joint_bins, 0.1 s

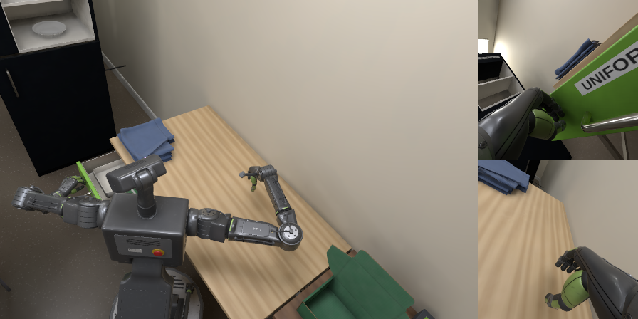R joints 66 103 -57 121 92 -59 12, 372 -417 991, 0 0 -100, 99 17 -1, 57, tips 15 10 125, 21 83 125, 4 83 125, -12 84 121, -27 86 109. L joints 53 70 -117 65 66 62 20, 458 468 729, 66 -30 -69, -62 29 -73, 4, tips 15 -37 124, 21 -56 125, 4 -56 125, -13 -57 122, -28 -59 110. Torso joints 364. Base. Camera -652 -202 2217, 69 -9 -72, 2 -99 14

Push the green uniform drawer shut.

128 128 128 128 128 128 128 152 128 128 128 128 128 128 128 128 128 128 128 128 128 128 128 128 126 129 127 128 127 128 20 128 128 128 128 128 128 128 128 128 128 128 128 128 128 128 128 128 128 128
